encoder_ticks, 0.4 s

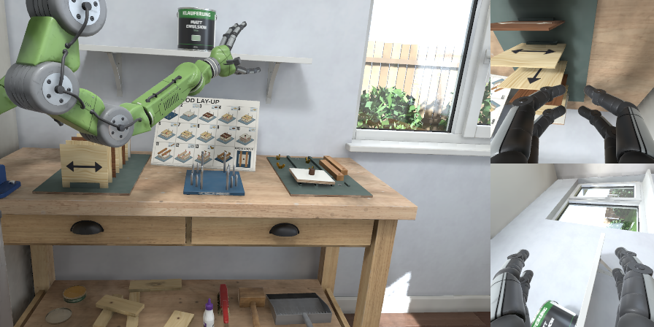R joints 15 -22 68 70 100 12 61, 649 -399 1346, 83 -41 39, 28 -30 -91, 126, tips 18 -74 147, 18 74 147, -18 74 147, -18 -74 147. L joints -3 -24 68 83 44 -133 -18, 514 198 1072, 37 7 -92, -36 93 -7, 26, tips 18 25 146, 18 -18 145, -18 -18 146, -18 18 146. Torso joints 811. Base. Camera -593 -786 1323, 92 27 -27, 30 -95 6
2221,1794,2822,2844,3186,2189,2744,126,18,-74,147,18,74,147,-18,74,147,-18,-74,147,2014,1772,2824,2997,2546,530,1843,26,18,25,146,18,-18,145,-18,-18,146,-18,18,146,811,0,0,2048

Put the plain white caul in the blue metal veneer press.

2318,1866,2811,2731,3452,1605,2600,126,18,-74,147,18,74,147,-18,74,147,-18,-74,147,2145,1789,2688,3128,2729,648,1340,29,18,24,147,18,-23,147,-18,-23,147,-18,23,147,813,0,0,2048
